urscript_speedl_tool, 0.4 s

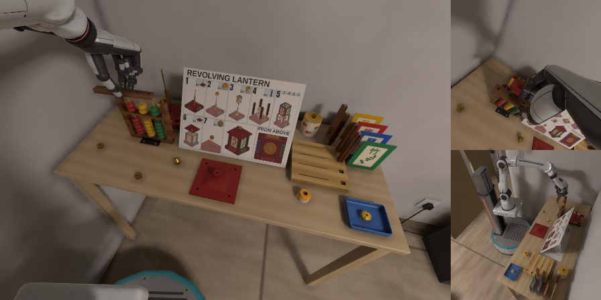R -303 360 557, 1 100 0, 22 0 97, 19, tips 21 44 176, 34 84 178, 9 85 177, -15 61 79, -31 60 72. Camera 622, 2 75 66, 100 -3 0

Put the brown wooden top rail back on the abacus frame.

speedl(in_tool([-0.028, 0.096, 0.029, 0.01, 0.00, 0.01]), a=5)
rq_move(248)
set_thumb([0.000, 0.000, 0.000])
set_index([0.000, 0.000, 0.000])
set_middle([0.000, 0.000, 0.000])
set_ring([0.000, 0.000, 0.000])
set_little([0.000, 0.000, 0.000])
